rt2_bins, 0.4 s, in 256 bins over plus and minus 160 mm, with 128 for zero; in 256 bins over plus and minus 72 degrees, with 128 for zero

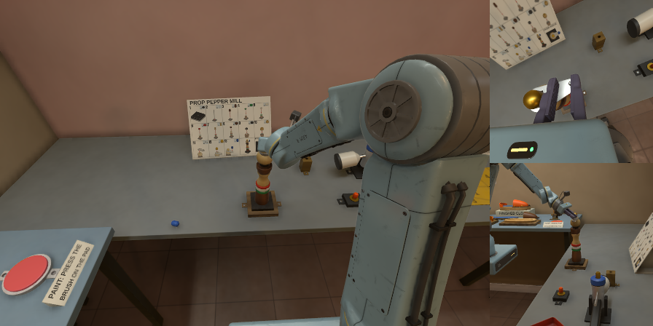R 601 26 303, 80 -19 -57, -23 -97 1, 20. Camera 25 181 739, 75 -3 -66, -5 -100 0

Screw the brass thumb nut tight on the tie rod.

0 116 131 152 121 132 141 71
